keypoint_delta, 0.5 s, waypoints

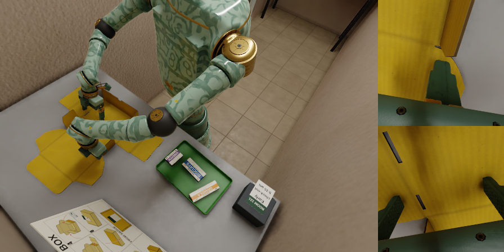R -390 860 604, -13 97 -19, 83 0 -56, 109. L -305 834 370, -1 100 -1, 83 0 -55, 0. Base. Camera 876, 8 84 54, 100 -9 0

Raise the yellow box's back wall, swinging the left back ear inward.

R502521498496498508505503506 L509494518499500501499500501 B500500500
